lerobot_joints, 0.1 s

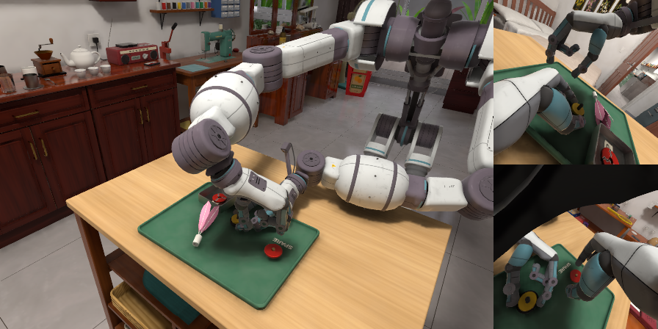R joints 111 25 -87 45 123 -93 -88, 848 -167 77, -16 -4 -99, -36 93 2, 34, tips 22 21 153, 21 96 155, 9 54 92. L joints 79 9 -79 90 -16 -69 152, 800 -258 19, 57 -69 -45, -77 -64 -1, 20, tips 25 -29 153, 24 -84 155, 9 -56 79. Torso joints 406. Camera 1335 80 548, -74 -46 -50, -54 84 3
{"right_j1.pos": 110.7, "right_j2.pos": 24.7, "right_j3.pos": -86.7, "right_j4.pos": 45.1, "right_j5.pos": 122.9, "right_j6.pos": -93.3, "right_j7.pos": -88.3, "right_grip.pos": 28, "right_thumb_x.pos": 22.0, "right_thumb_y.pos": 20.8, "right_thumb_z.pos": 152.8, "right_index_x.pos": 21.3, "right_index_y.pos": 95.6, "right_index_z.pos": 154.7, "right_middle_x.pos": 8.9, "right_middle_y.pos": 54.3, "right_middle_z.pos": 92.4, "left_j1.pos": 79.5, "left_j2.pos": 8.8, "left_j3.pos": -79.5, "left_j4.pos": 89.8, "left_j5.pos": -16.1, "left_j6.pos": -68.7, "left_j7.pos": 151.5, "left_grip.pos": 17, "left_thumb_x.pos": 24.7, "left_thumb_y.pos": -29.3, "left_thumb_z.pos": 152.9, "left_index_x.pos": 23.5, "left_index_y.pos": -84.2, "left_index_z.pos": 154.7, "left_middle_x.pos": 8.7, "left_middle_y.pos": -55.6, "left_middle_z.pos": 79.3, "t1.pos": 406.1}

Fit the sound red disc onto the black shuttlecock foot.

{"right_j1.pos": 109.5, "right_j2.pos": 22.4, "right_j3.pos": -87.0, "right_j4.pos": 43.3, "right_j5.pos": 122.8, "right_j6.pos": -91.0, "right_j7.pos": -87.1, "right_grip.pos": 28, "right_thumb_x.pos": 22.1, "right_thumb_y.pos": 20.1, "right_thumb_z.pos": 152.9, "right_index_x.pos": 21.4, "right_index_y.pos": 94.9, "right_index_z.pos": 154.0, "right_middle_x.pos": 8.9, "right_middle_y.pos": 54.2, "right_middle_z.pos": 92.4, "left_j1.pos": 79.4, "left_j2.pos": 8.7, "left_j3.pos": -79.6, "left_j4.pos": 89.2, "left_j5.pos": -15.6, "left_j6.pos": -68.4, "left_j7.pos": 151.4, "left_grip.pos": 4, "left_thumb_x.pos": 26.7, "left_thumb_y.pos": -76.7, "left_thumb_z.pos": 133.1, "left_index_x.pos": 31.7, "left_index_y.pos": -37.6, "left_index_z.pos": 132.7, "left_middle_x.pos": 8.8, "left_middle_y.pos": -55.1, "left_middle_z.pos": 79.7, "t1.pos": 405.4}
